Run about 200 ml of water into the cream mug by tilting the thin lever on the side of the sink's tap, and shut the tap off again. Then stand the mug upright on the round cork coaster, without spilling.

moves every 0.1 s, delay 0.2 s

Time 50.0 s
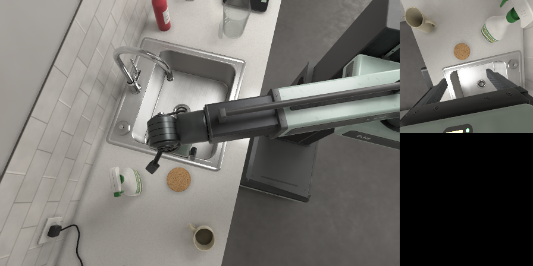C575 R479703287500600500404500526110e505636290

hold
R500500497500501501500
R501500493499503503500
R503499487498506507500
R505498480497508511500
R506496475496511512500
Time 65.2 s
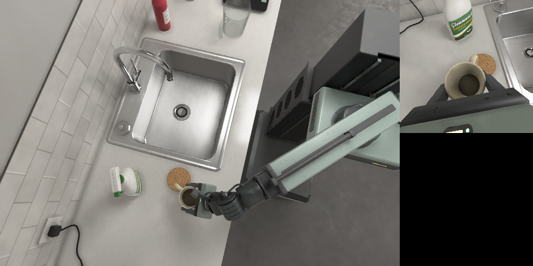C575 R485748254445583510519501598078e544692259

R485499550
R486499551500502501500
R488499550500503500500
R488499550
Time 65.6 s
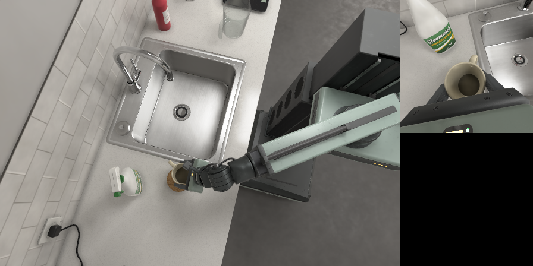C575 R478748276446583512522500598078e539692276

R489499551501502500500
R491498551
R493498551
R495499551
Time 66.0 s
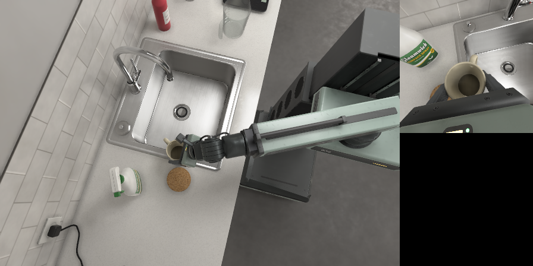C575 R473748298446583513525501597078e534692293

R497500551
R500500552
R503499552
R506499551
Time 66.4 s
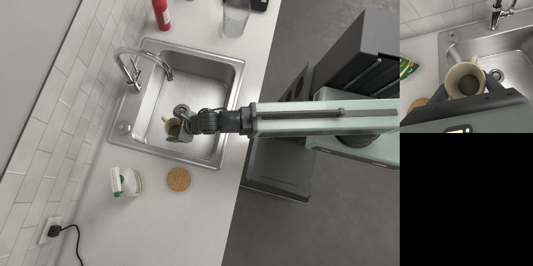C575 R471748321446583514525500597078e532692311

R507500550
R506500547
R501500539
R496499530501501501500
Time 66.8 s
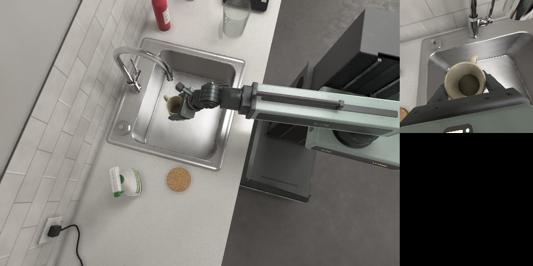C575 R473748343446583514525500597078e534692329

R493500519
R492500509
R494499503
R498499500
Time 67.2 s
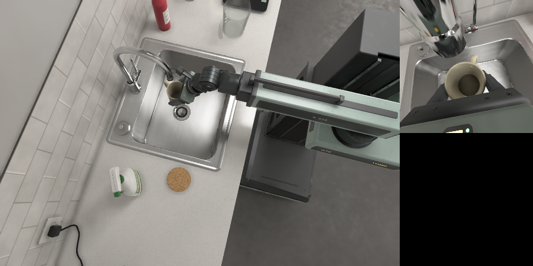C575 R472748357446583514526500597078e532692340

hold
hold
hold
R500502500
R500507500e500508501
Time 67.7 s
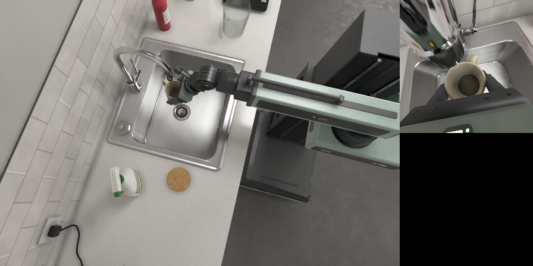C575 R470748358446583515526500597078e531692341

R500514500e500514501
R501519500e500519500
R501523500e499521501
R500527500e496522501
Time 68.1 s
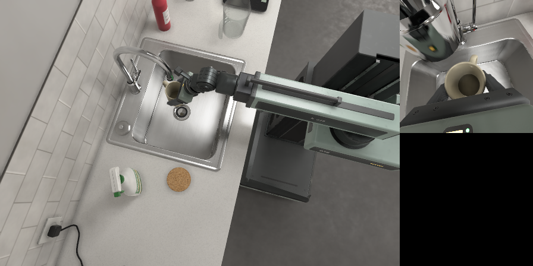C575 R470753358446583515526500597078e531698341

R500527500e496522501
R500526499500500501500e498522501
R501526499e498522501
R501526500e499522501
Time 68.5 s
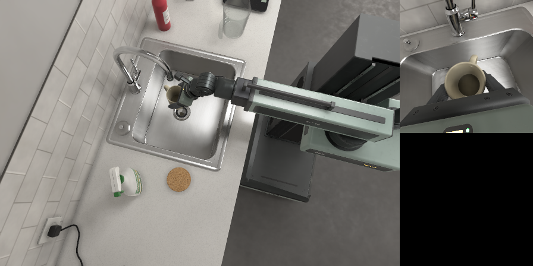C575 R470764358447584514526500597078e530708341

R500525500e500522500
R500524500e500522500
R500525500e499522500
R501525500e500522500
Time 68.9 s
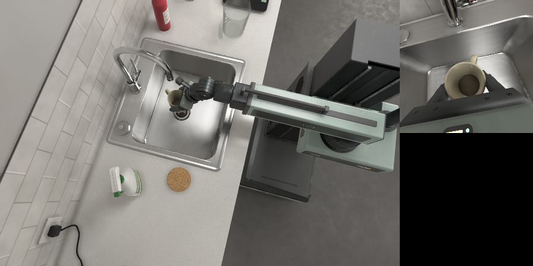C575 R470773358447584514526500597078e530715341

R501525500e500522500
R500525500e500522500
R500525500e499522500
R500525499e499522500
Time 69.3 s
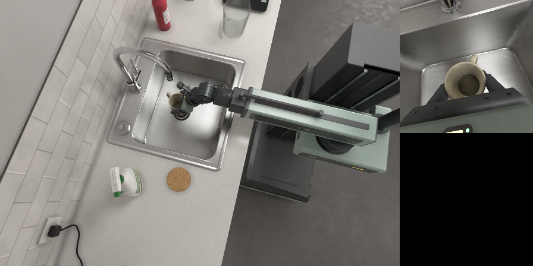C575 R470783358447584514526500597078e530725341

R501525499e500522500
R500522500e501522500
R500517500e504521499
R500511500e503513499
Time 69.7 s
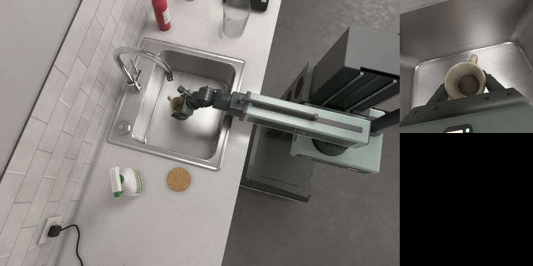C575 R470793358447584514526500597078e530735341

Re501505500
hold
hold
hold
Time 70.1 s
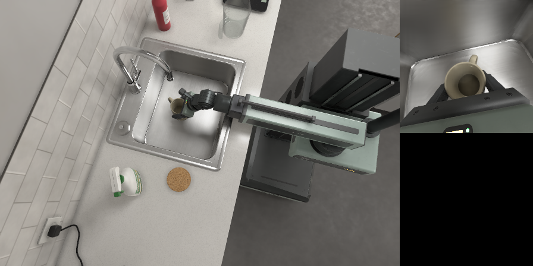C575 R470796358446583515526500597078e531741341

R500501500500500500532
hold
hold
hold
hold
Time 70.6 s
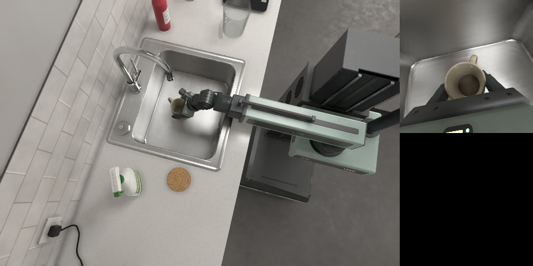C575 R470797358446583515526500597086e531741341

hold
R503500499
R508500498
R510500497
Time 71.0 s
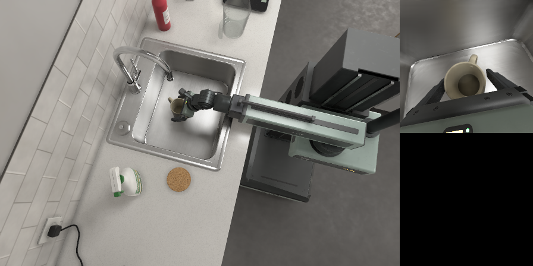C575 R470797358446583515526500597110e531741341

R509500497
R506500498
R503500500
R501500500
